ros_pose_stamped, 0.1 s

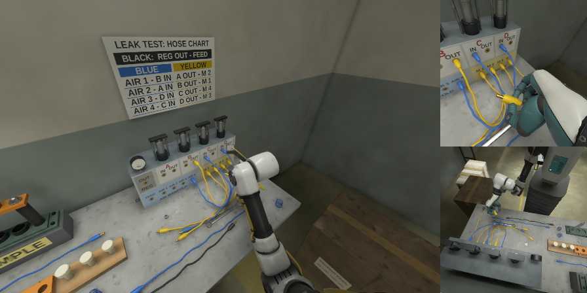R 497 -262 1027, 27 39 -88, 76 -65 -5, 2, tips 18 34 106, 18 58 108, 6 45 62, -10 44 55, -22 42 51. Base. Head -22 33. Camera 83 -37 1500, 77 -31 -56, -38 -93 1
pose: {position: {x: 0.4971, y: -0.2624, z: 1.0269}, orientation: {x: -0.884, y: -0.399, z: -0.209, w: 0.124}}
gripper: {position: 0.0020}
thumb: {thumb_x: 0.0179, thumb_y: 0.0343, thumb_z: 0.1060}
index: {index_x: 0.0184, index_y: 0.0578, index_z: 0.1084}
middle: {middle_x: 0.0063, middle_y: 0.0448, middle_z: 0.0623}
ring: {ring_x: -0.0104, ring_y: 0.0436, ring_z: 0.0555}
little: {little_x: -0.0223, little_y: 0.0423, little_z: 0.0507}
base: {forward: 0.0000, left: 0.0000, turn_left: 0.000}
head: {pan: -0.385, tilt: 0.578}

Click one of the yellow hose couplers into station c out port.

pose: {position: {x: 0.5434, y: -0.2709, z: 1.0344}, orientation: {x: -0.934, y: -0.281, z: -0.203, w: 0.090}}
gripper: {position: 0.0004}
thumb: {thumb_x: 0.0215, thumb_y: 0.0599, thumb_z: 0.0881}
index: {index_x: 0.0243, index_y: 0.0318, index_z: 0.0885}
middle: {middle_x: 0.0064, middle_y: 0.0454, middle_z: 0.0615}
ring: {ring_x: -0.0106, ring_y: 0.0432, ring_z: 0.0551}
little: {little_x: -0.0219, little_y: 0.0422, little_z: 0.0509}
base: {forward: 0.0000, left: 0.0002, turn_left: 0.000}
